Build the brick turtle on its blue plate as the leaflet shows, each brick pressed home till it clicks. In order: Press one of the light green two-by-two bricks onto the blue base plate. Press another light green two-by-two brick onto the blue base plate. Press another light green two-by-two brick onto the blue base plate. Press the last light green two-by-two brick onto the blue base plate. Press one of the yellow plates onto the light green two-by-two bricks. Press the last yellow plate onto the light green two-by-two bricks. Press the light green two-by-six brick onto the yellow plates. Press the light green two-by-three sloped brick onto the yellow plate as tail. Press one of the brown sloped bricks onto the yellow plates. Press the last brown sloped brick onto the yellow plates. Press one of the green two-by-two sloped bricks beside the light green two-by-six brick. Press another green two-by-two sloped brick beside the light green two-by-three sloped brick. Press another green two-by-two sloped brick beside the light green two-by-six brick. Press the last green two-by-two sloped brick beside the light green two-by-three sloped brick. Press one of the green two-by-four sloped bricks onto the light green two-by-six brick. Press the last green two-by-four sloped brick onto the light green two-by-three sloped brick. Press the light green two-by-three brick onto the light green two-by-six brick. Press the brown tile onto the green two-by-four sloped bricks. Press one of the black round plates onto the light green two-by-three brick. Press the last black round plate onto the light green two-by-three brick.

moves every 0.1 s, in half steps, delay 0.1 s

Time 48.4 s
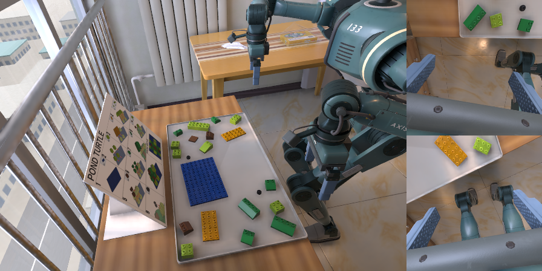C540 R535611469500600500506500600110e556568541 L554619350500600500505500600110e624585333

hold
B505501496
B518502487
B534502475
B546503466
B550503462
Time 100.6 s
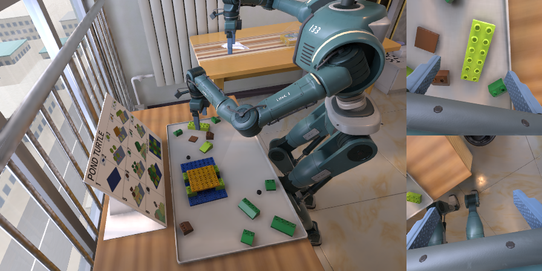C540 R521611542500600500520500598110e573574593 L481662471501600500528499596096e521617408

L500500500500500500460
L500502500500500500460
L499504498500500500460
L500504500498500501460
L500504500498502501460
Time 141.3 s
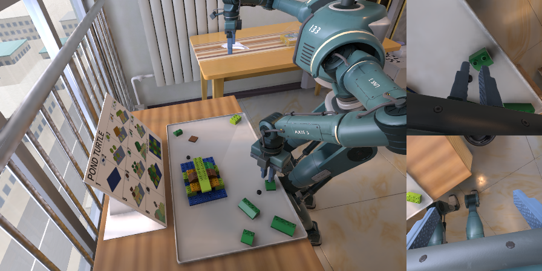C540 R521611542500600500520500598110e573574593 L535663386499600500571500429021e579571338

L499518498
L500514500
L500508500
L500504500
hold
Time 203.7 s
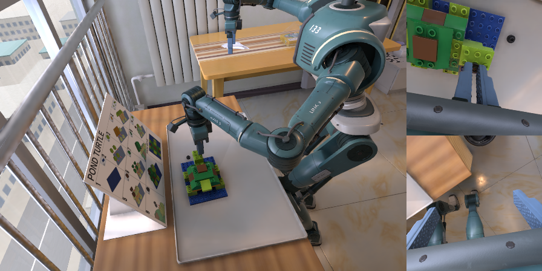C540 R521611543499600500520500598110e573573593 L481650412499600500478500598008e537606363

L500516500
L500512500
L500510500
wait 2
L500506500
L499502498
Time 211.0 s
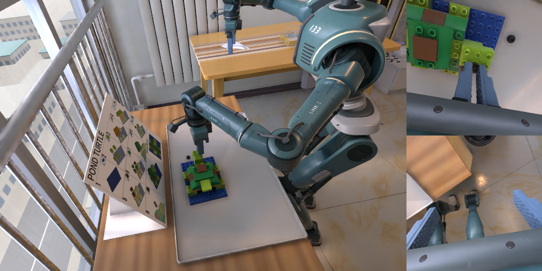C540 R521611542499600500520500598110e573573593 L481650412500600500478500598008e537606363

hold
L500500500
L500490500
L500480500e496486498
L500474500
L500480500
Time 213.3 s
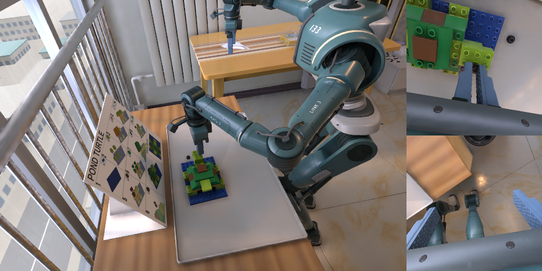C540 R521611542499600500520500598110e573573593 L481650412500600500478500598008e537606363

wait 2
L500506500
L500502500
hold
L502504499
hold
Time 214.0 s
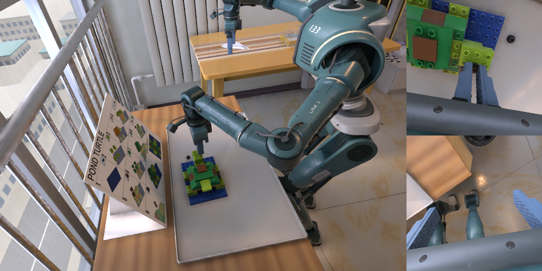C540 R521611542499600500520500598110e573573593 L481650412500600500478500598008e537606363

L502508499
L500514500
L500520500
hold
hold
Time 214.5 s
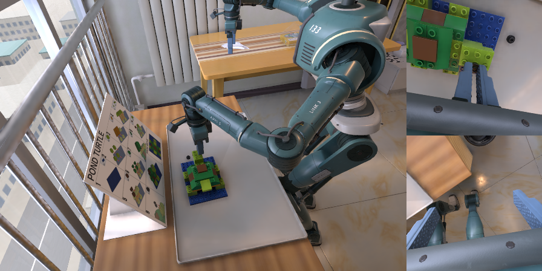C540 R521611542499600500520500598110e573573593 L481650412499600500478500598008e537606363

L500516500
L500510500
hold
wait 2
L497506499
L494502499
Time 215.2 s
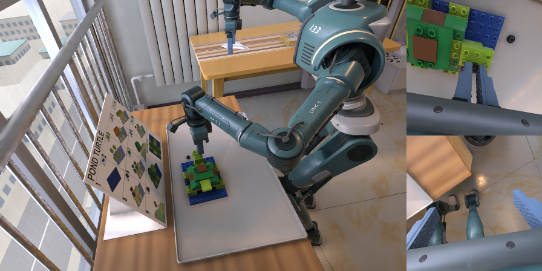C540 R521611542499600500520500598110e573573593 L481650412500600500478500598008e537606363

L494502499
hold
L497504499
L497506499
L499512498
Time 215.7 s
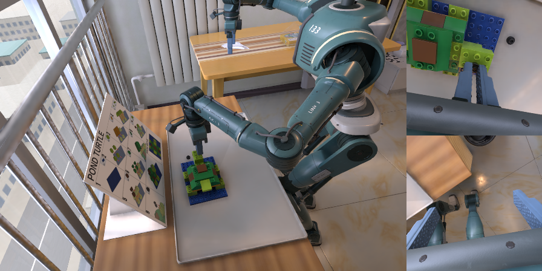C540 R521611542499600500520500598110e573573593 L480651412501600500478500598008e536606363

L500516500
L500512500
hold
L500508500
L500502500
hold
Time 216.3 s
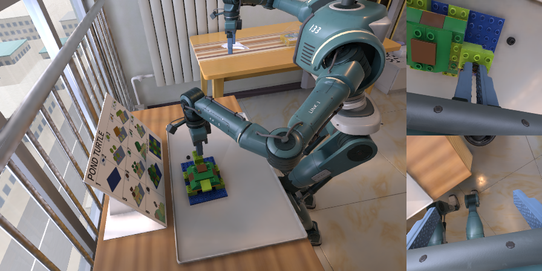C540 R521611542499600500520500598110e573573593 L480652412500600500478500598008e537606363

hold
hold
L500502500500498500515
hold
L500502500500500500500
hold
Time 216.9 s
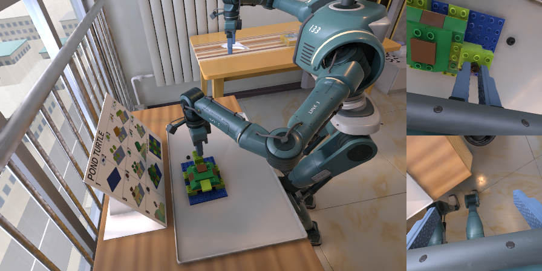C540 R521611542500600500520500598110e573573593 L480652412500600500478500597023e537606363

hold
hold
L498490501
L496472505500502500500
L483466518500506500500
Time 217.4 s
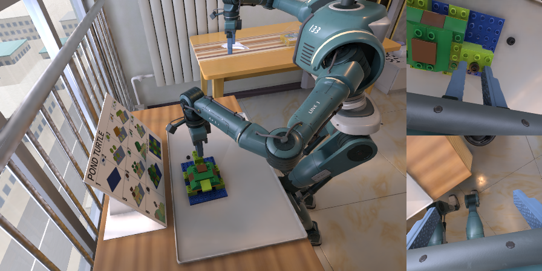C540 R521611542500600500520500598110e573573593 L480649412500600500478500598023e536606364

L464474537500510500500
L453504552500512500500
L452538555500512500500
L460562542500512500500
L474568526501512502500
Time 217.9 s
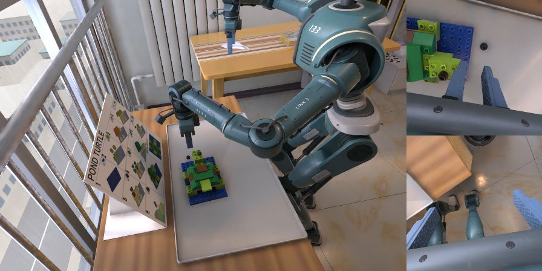C540 R521611542500600500520500598110e573573593 L469653424501600500489500599023e527608377

L489560512501512502500
L496544505500508500500
L498526501500504500500
hold
hold
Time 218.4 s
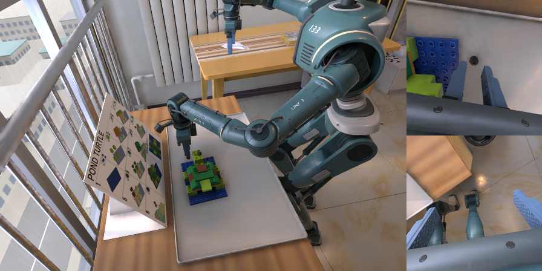C540 R521611542500600500520500598110e573573593 L467663426501600500495500600023e527611380

L500500500
hold
L500508500500502500490
L500520500
L500526500
L500522500
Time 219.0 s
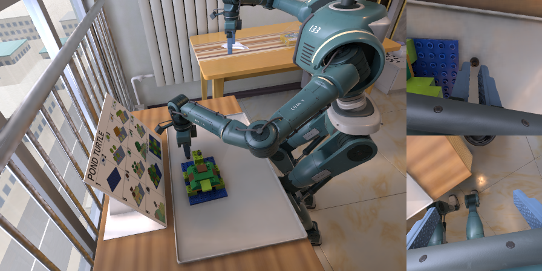C540 R521611542500600500520500598110e573573593 L467666426501600500496500600013e527613380

L500516500e499496498
L500512500e499496498
hold
L500502500
hold
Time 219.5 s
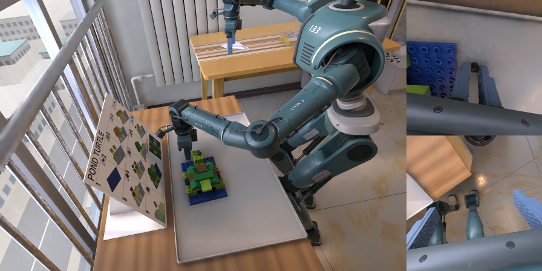C540 R521611542499600500520500598110e573573593 L467669426501600500496500600013e527613380

hold
L500502500500500500487
hold
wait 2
L500492500500498500500
L500472500500496500500
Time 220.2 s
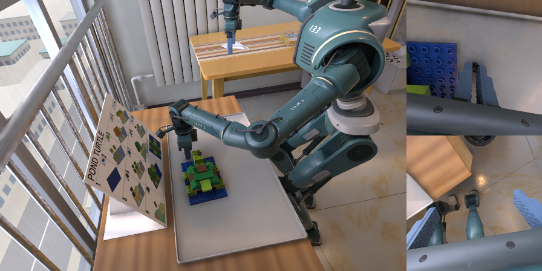C540 R521611542500600500520500598110e573573593 L467668426501600500495500600008e527612380

L501446497500492500500
L505424492500490500500
L512416478500488500500
L520412461500488500500
L530432450499488498500
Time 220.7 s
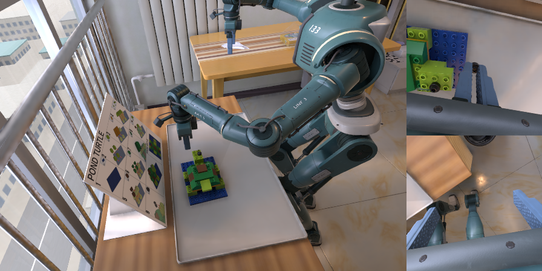C540 R521611542500600500520500598110e573573593 L471647420500600500485500599008e528606374

L533466443499488498500
L528500451499490498500
L517520470502492499500
L507522488
L502512496500498500500
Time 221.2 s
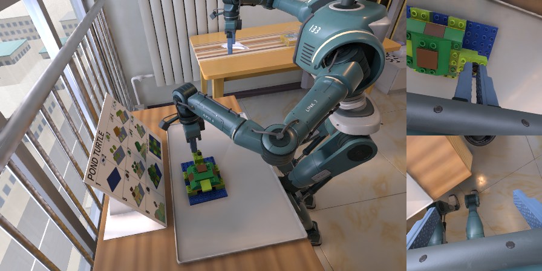C540 R521611542500600500520500598110e573573593 L476648411501600500478500598008e534605365

hold
hold
L500504500
L501508502
L501510502
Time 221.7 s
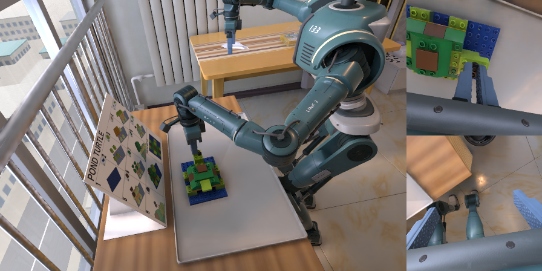C540 R521611542500600500520500598110e573573593 L476649411500600500478500597008e534605365

L500508500
L502506499
L503506501
L503512501
L500518500
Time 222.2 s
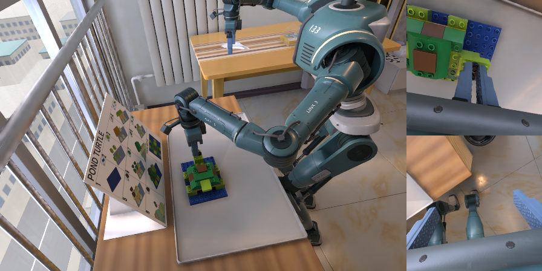C540 R521611542499600500520500598110e573573593 L476651411500600500478500597008e535606365

hold
hold
L500506500
L500502500
hold
hold
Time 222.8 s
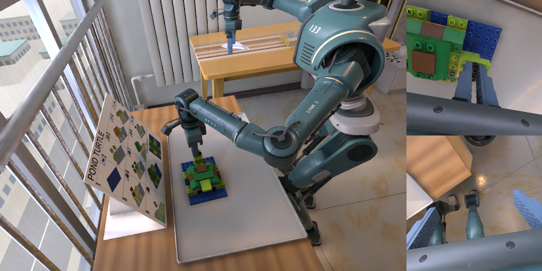C540 R521611542500600500520500598110e573573593 L476652411500600500478500597008e535606365

L500502500500500500528
hold
hold
hold
hold
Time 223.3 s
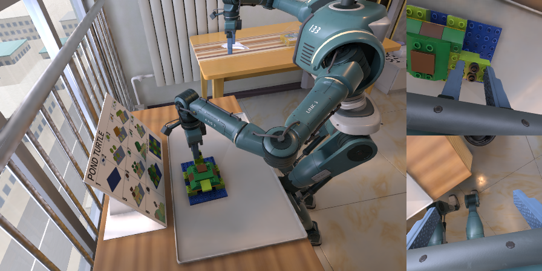C540 R521611542500600500520500598110e573573593 L476652411500600500478500597036e535606365

L500498500
L500488500
L500468500
L505444497
L515424490
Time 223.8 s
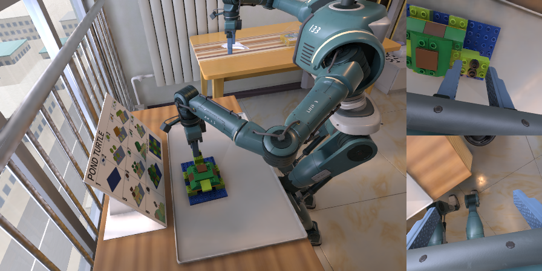C540 R521611542500600500520500598110e573573593 L477645411500600500478500597036e535604365

L530414481e509454470
L552418469e528442451
L567438459
L570464457501500497500
L558490465
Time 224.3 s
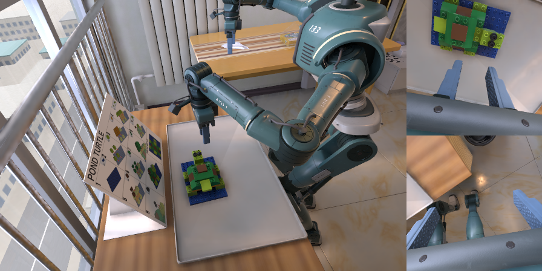C540 R521611542500600500520500598110e573573593 L492627402500600500478500597036e543593353

L540506477
L523512488
hold
L502502499
L500500500
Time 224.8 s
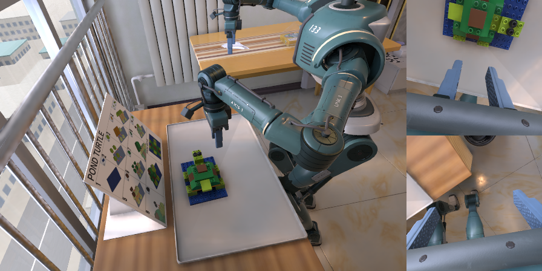C540 R521611542500600500520500598110e573573593 L496629399501600501478500597036e549592349

hold
hold
hold
hold
hold
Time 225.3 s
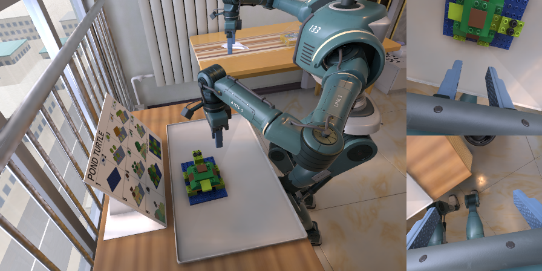C540 R521611542500600500520500598110e573573593 L496629399501600500478500597036e549592349

hold
hold
hold
hold
hold
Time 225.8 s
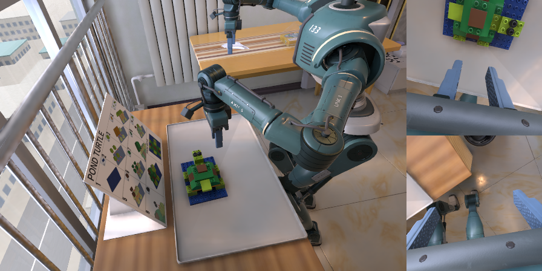C540 R521611542500600500520500598110e573573593 L496629399501600500478500597036e549592349

done
